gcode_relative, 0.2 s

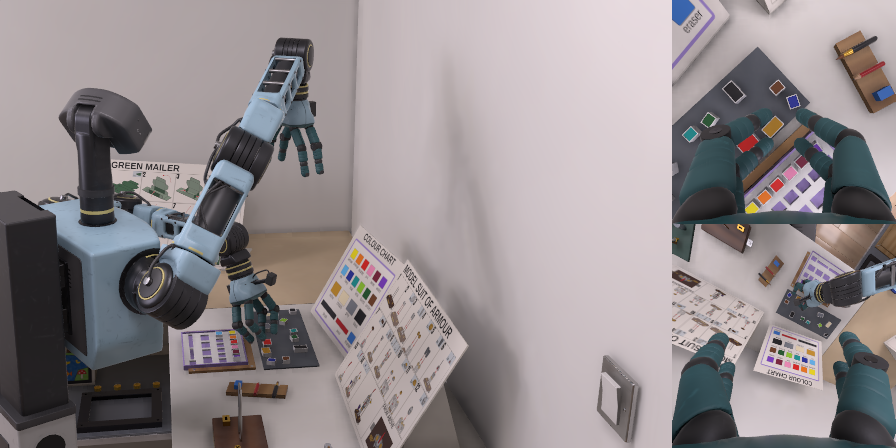R 473 -33 464, 0 0 -100, 0 100 0, 112, tips 19 -66 131, 19 66 131, -19 66 131, -19 -66 131. L 439 33 64, 13 -39 -91, -95 -31 0, 23, tips 19 20 131, 19 -20 131, -19 -20 131, -19 20 131. Base. Camera -627 -1516 931, 60 73 -31, 78 -63 2

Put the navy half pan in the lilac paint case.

T1 G91 G1 X0.1 Y-0.7 Z0.0
T2 G91 G1 X4.9 Y-23.6 Z-11.5 A1.3 B1.2 C7.8 S23.4
